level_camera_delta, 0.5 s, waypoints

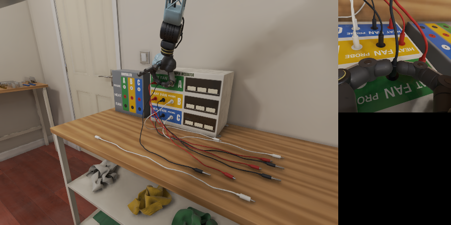R -41 158 907, -17 91 39, -84 -34 42, 4, tips 0 -16 158, 30 127 155, 0 12 159, -30 126 156. Camera 1222, 1 33 94, 100 -3 0

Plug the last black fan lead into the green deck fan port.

R506495512502500499496t500519487i500499500m500471478r500500500
